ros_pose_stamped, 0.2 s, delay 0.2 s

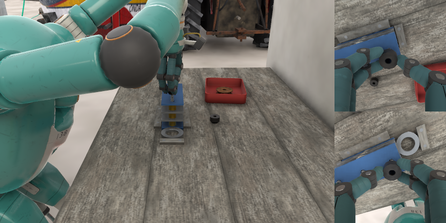R 452 -45 118, 0 1 -100, -32 -95 -1, 17, tips 0 -17 144, 12 17 146, -12 17 146. L 450 74 117, -1 0 -100, 32 95 -1, 17, tips 0 17 144, 12 -18 146, -12 -17 146. Base. Camera 476 -784 385, -5 91 -42, 100 4 -2
right_pose: {position: {x: 0.4517, y: -0.0451, z: 0.1176}, orientation: {x: -0.987, y: 0.164, z: 0.002, w: 0.004}}
right_gripper: {position: 0.0168}
right_thumb: {thumb_x: 0.0000, thumb_y: -0.0165, thumb_z: 0.1445}
right_index: {index_x: 0.0115, index_y: 0.0174, index_z: 0.1459}
right_middle: {middle_x: -0.0115, middle_y: 0.0172, middle_z: 0.1459}
left_pose: {position: {x: 0.4503, y: 0.0740, z: 0.1167}, orientation: {x: -0.164, y: -0.986, z: 0.002, w: 0.007}}
left_gripper: {position: 0.0169}
left_thumb: {thumb_x: 0.0000, thumb_y: 0.0165, thumb_z: 0.1444}
left_index: {index_x: 0.0115, index_y: -0.0177, index_z: 0.1459}
left_middle: {middle_x: -0.0115, middle_y: -0.0171, middle_z: 0.1458}
base: {forward: 0.0000, left: 0.0000, turn_left: 0.000}

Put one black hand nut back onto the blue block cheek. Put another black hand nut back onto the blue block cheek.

right_pose: {position: {x: 0.4524, y: -0.0443, z: 0.1090}, orientation: {x: -0.986, y: 0.164, z: 0.002, w: 0.004}}
right_gripper: {position: 0.0018}
right_thumb: {thumb_x: 0.0000, thumb_y: -0.0030, thumb_z: 0.1386}
right_index: {index_x: 0.0115, index_y: 0.0064, index_z: 0.1419}
right_middle: {middle_x: -0.0115, middle_y: 0.0062, middle_z: 0.1419}
left_pose: {position: {x: 0.4509, y: 0.0744, z: 0.1078}, orientation: {x: -0.164, y: -0.986, z: 0.002, w: 0.007}}
left_gripper: {position: 0.0019}
left_thumb: {thumb_x: 0.0000, thumb_y: 0.0030, thumb_z: 0.1387}
left_index: {index_x: 0.0115, index_y: -0.0060, index_z: 0.1419}
left_middle: {middle_x: -0.0115, middle_y: -0.0069, middle_z: 0.1427}
